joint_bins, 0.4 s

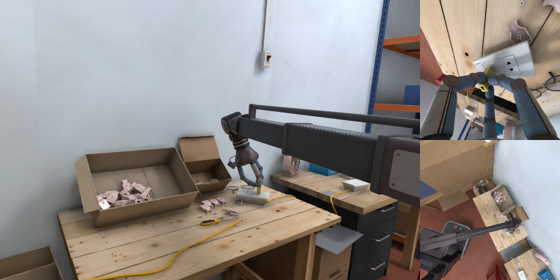R joints 58 229 229 -22 -102 3, 427 -763 74, -42 -2 -91, 42 -89 -17, 13, tips 0 -18 144, 4 3 143, -18 10 146. Torso joints 367. Camera 438 244 392, 17 -97 -16, -98 -18 5

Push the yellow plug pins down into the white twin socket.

128 128 128 128 128 128 53 128 122 129 132 131 130 124 130 128 128
